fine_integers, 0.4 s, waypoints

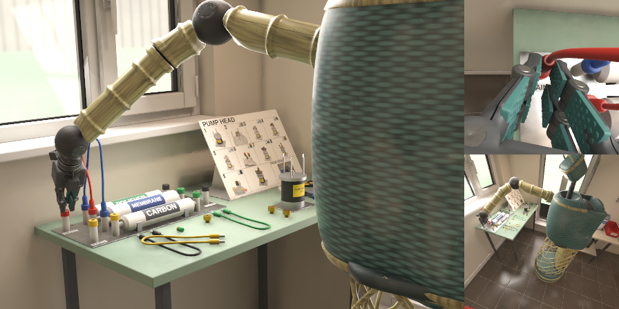R 1003 -96 878, 48 -28 -83, -50 -87 1, 13. Base. Camera -200 1024 1316, 49 -85 -19, -87 -50 -2
100275,-9618,87753,27678,-7351,8341,1262,0,0,0

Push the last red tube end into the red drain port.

100309,-9641,87188,27677,-7345,8350,0,5,0,-2
